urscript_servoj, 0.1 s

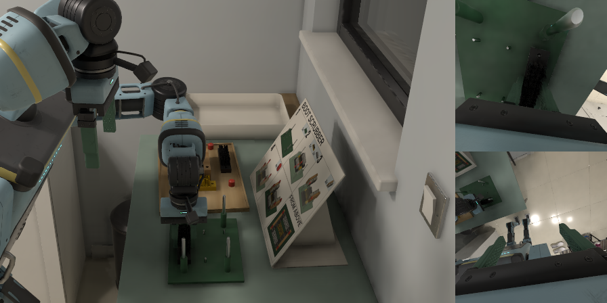R joints 15 142 56 91 -34 111 -135, 352 -251 496, 0 0 -100, 0 -100 0, 110. L joints 115 28 -98 110 84 -82 -2, 445 88 31, 0 0 -100, -99 -11 0, 31. Torso joints 394. Base. Camera 580 -1086 960, -2 87 -49, 100 4 3
servoj([0.2625, 2.4782, 0.9721, 1.5953, -0.5909, 1.9311, -2.3502]) # right
rq_move(0) # right
servoj([2.0034, 0.4958, -1.7117, 1.9115, 1.4729, -1.4298, -0.0383]) # left
rq_move(183) # left
set_torso([0.394])
set_base([0.000, 0.000, 0.0000])

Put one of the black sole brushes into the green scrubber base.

servoj([1.9946, 0.4952, -1.7165, 1.9095, 1.4616, -1.4232, -0.0387]) # left
rq_move(209) # left
set_base([0.000, 0.000, -0.0003])
